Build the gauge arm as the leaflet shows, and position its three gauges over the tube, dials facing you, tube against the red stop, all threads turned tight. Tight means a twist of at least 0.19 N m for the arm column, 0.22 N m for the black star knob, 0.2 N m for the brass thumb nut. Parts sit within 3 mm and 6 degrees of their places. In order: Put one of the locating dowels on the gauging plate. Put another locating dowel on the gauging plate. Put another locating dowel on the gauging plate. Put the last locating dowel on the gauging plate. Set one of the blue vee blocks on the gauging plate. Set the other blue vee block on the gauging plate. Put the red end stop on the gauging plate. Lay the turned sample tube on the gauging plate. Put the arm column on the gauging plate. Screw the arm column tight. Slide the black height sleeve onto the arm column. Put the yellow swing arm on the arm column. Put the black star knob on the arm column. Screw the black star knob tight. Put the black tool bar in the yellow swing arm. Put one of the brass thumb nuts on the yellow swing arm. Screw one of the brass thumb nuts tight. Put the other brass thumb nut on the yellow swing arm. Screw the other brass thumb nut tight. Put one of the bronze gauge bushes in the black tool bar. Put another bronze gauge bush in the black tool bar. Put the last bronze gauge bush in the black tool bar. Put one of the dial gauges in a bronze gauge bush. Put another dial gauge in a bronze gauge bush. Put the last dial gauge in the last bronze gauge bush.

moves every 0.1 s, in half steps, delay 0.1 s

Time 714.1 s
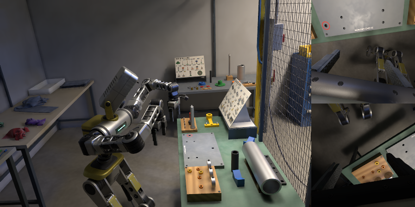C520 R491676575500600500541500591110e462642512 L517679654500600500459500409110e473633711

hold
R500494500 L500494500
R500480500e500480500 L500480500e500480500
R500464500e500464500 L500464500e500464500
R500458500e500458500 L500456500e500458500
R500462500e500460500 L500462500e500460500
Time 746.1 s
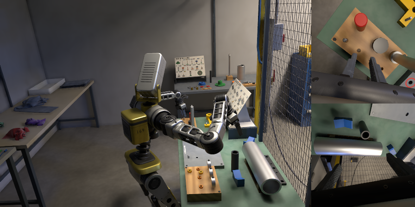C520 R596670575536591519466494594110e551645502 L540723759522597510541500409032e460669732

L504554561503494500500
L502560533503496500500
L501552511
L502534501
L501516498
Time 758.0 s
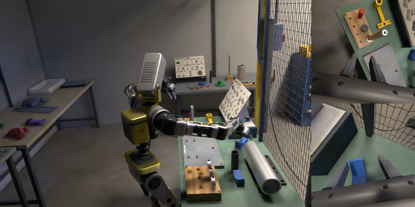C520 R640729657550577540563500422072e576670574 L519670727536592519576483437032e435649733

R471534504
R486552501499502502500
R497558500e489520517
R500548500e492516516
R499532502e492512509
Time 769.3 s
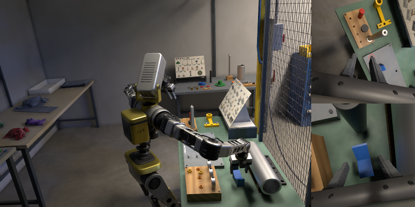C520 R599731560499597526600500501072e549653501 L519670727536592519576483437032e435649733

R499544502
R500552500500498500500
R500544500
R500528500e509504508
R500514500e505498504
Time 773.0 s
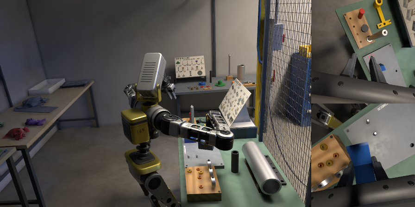C520 R558709603476597509534500594040e570655524 L519670727536592519576483437032e435649733

R438542568500470500500
R441548565500474500500
R447552560502478501500
R460550545502484501500
R475542526500490500500
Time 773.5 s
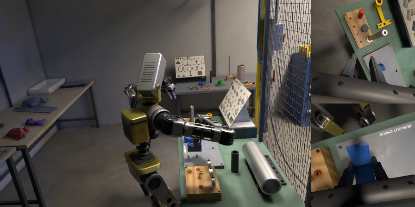C520 R543721619474597503511500599040e577664548 L519670727536592519576483437032e435649733

R491526511500494500500
R497510503
hold
hold
hold
R503512500
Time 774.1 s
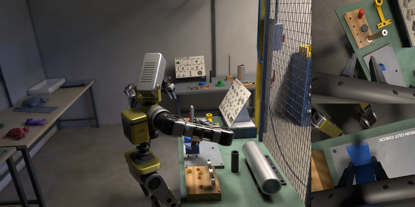C520 R540728622474597501505500600040e577668554 L519670727536592519576483437032e435649733

R503526500
R500530500
R500530500
R500530500
R500526500
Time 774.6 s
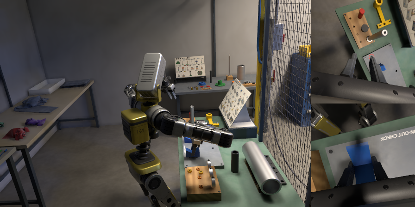C520 R540734622474597501505500600040e576671554 L519670727536592519576483437032e435649733

R500514500501498498500
hold
hold
R500502500500502500532
hold
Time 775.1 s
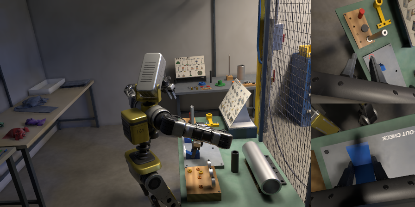C520 R540738623474597502504500600040e576673554 L519670727536592519576483437032e435649733

hold
hold
R500498500 L502502501
R500482500 L509510511
R501462498 L519522524
R503436497500500497500 L535540542500502503500
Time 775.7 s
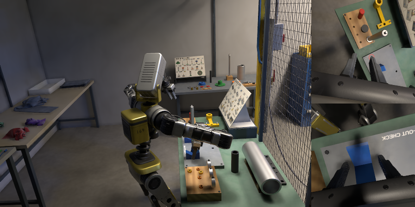C520 R540736623474597502505499600072e576672554 L520671728536591519576483437032e436649733

R509416492 L549554557502504504521
R529414477501500493500 L553564565503504505500
R549420457502500488500 L554564566503506505500
R562428445504500485500 L556564567504508508500
R567434441505500481500e483448423 L557564569505508509500
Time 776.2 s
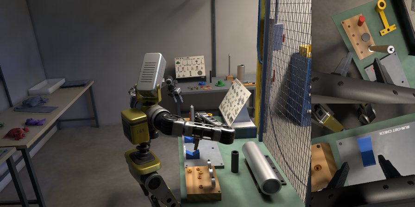C520 R545718619479598503505498600072e578661546 L530684741533593518575486435053e445655734

R570438441505500475500e477450418 L557566569506508508500
R573438441506502471500 L554566569506508508500
R573438441507502470500 L554564569505506507500
R573438441507502470500 L556564567505506507500
R573438441507502470500 L556568565505506507500
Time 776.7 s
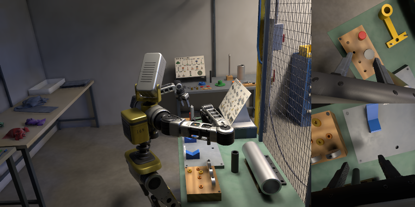C520 R564700603501600509505491599072e570649524 L545702759526595519570495429053e463662734

R573438441507500470500 L551574558
R573436441506500474500 L533580538504502501500
R571436440505502478500 L515582520503502500500e533520483
R567438441505502481500 L504566508
R563442446504500485500 L502542501
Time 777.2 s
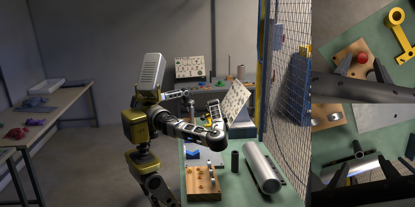C520 R585681585529594517502482598072e556646507 L557725774523595520567499426053e481668728

R549456457502500491500 L501522498
R532470472501502496500
R516486487500502497500
R504496495
hold
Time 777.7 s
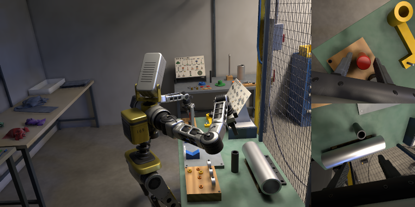C520 R597670575536591519501479598072e551645503 L557731774523595521567499426053e482670727

hold
L500502500
L500504500500500503465
hold
hold
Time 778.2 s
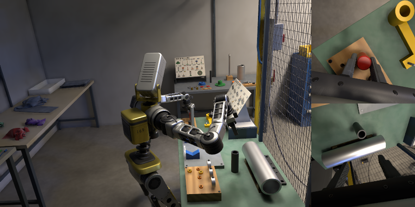C520 R597670575536591518501480598072e551645502 L557731774522595521567500426030e483670726

hold
L500498500
L500484500
L500466500
L500442500
L497424500
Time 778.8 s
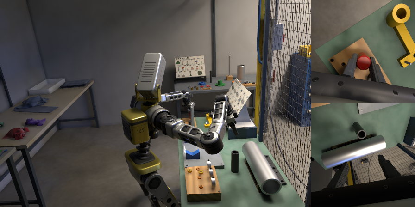C520 R597670575536591518501480598072e551645502 L557726774522595521567500426029e482669727

L493408499500502500500
R500500500 L485402493
L467410483
L448428472500502500500
L432460456e410486521
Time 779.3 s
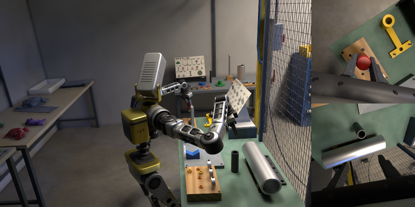C520 R597670575536591518501480598072e551645502 L552702771523595521567501425029e476661731

L426488438500502500500
L443504419497504500500
L467506402497504500500
L489506394499504502500
L504506392499504502500
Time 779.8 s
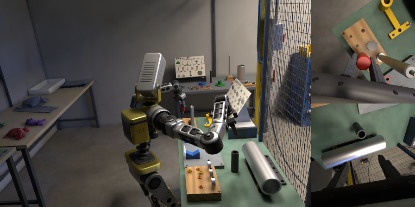C520 R597670575536591518501480598072e551645503 L538699751524595521564501423029e455659735

L513508394
L516508393497504500500
L516508393e541512495
L518512395500502500500e546510494
L518528400500502500500
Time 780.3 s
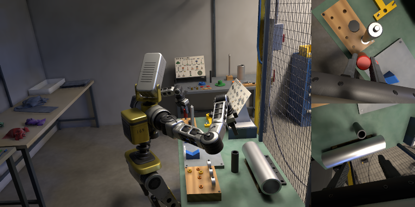C520 R597670575536591518501480598072e551645503 L542701722524595519562500422029e460662734

L515546411500504500500
L510568432
L507578454
L503566474
L502544491
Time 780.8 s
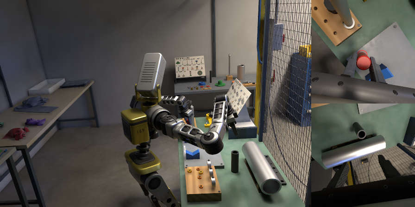C520 R597670575536591518501480598072e551645503 L545715704524595519561501421029e471670730

L501522498
hold
hold
L499498502
L499500502
L499512502
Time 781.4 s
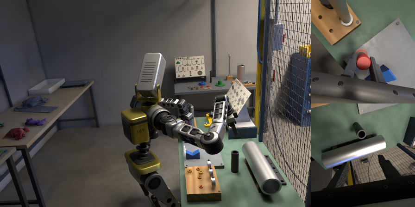C520 R597670575536591518501480598072e551645503 L545722703524595519561500421029e470673729

L497524500
L498530499
L498530499
L500528500
L499526502500500500500
